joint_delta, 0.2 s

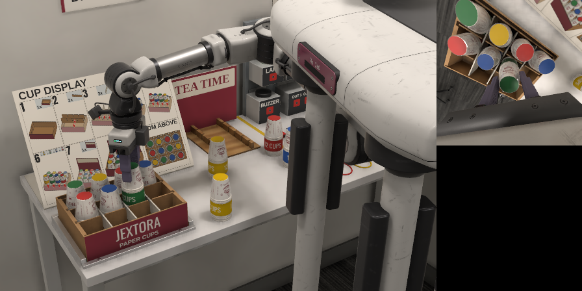R joints -6 104 -94 101 -77 83 44, 520 429 141, 0 0 -100, 88 -47 0, 43. Torso joints 633. Base. Camera -751 534 869, 86 -21 -47, -25 -97 -1

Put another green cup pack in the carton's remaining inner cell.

R498480475508475477507497 B500500500
